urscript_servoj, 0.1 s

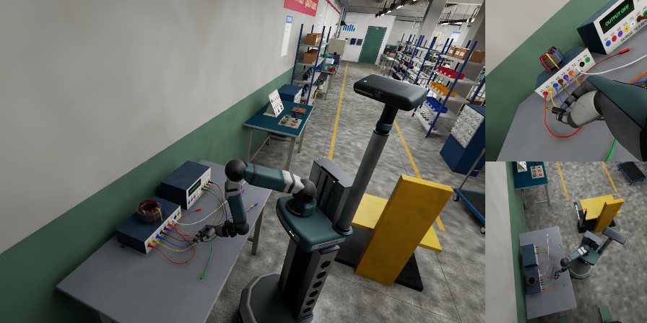R joints 19 68 127 -86 90, 540 -128 106, 91 33 -27, 28 -94 -20, 0, tips 14 36 124, 16 58 126, 7 45 62. Torso joints 747. Base. Camera 698 741 1108, -33 -79 -51, -94 34 8
servoj([0.3284, 1.1846, 2.2236, -1.4949, 1.5743])
rq_move(254)
set_thumb([0.014, 0.036, 0.124])
set_index([0.016, 0.058, 0.126])
set_middle([0.007, 0.045, 0.062])
set_torso([0.747])
set_base([0.000, 0.000, 0.0000])

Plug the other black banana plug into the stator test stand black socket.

servoj([0.3513, 1.1687, 2.2181, -1.4341, 1.6013])
set_thumb([0.015, 0.043, 0.122])
set_index([0.017, 0.050, 0.123])
set_base([0.000, 0.000, -0.0005])
